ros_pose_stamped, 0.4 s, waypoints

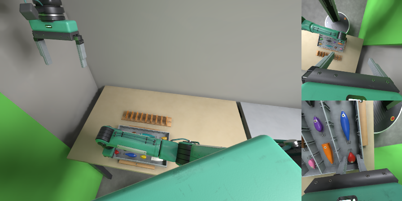R 449 81 857, 0 0 -100, -88 47 0, 30. L 583 117 1380, -24 13 -96, 41 91 2, 110. Base. Head -19 50. Camera 128 -24 1647, 60 -21 -77, -32 -95 0
right_pose: {position: {x: 0.4487, y: 0.0812, z: 0.8572}, orientation: {x: 0.515, y: -0.857, z: 0.002, w: 0.002}}
right_gripper: {position: 0.0305}
left_pose: {position: {x: 0.5831, y: 0.1168, z: 1.3796}, orientation: {x: -0.205, y: -0.969, z: -0.041, w: 0.135}}
left_gripper: {position: 0.1100}
base: {forward: 0.0000, left: 0.0000, turn_left: 0.000}
head: {pan: -0.330, tilt: 0.880}

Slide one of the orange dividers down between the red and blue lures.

right_pose: {position: {x: 0.4508, y: 0.0792, z: 0.8889}, orientation: {x: 0.508, y: -0.861, z: 0.001, w: 0.002}}
left_pose: {position: {x: 0.5831, y: 0.1169, z: 1.3796}, orientation: {x: -0.205, y: -0.969, z: -0.042, w: 0.135}}
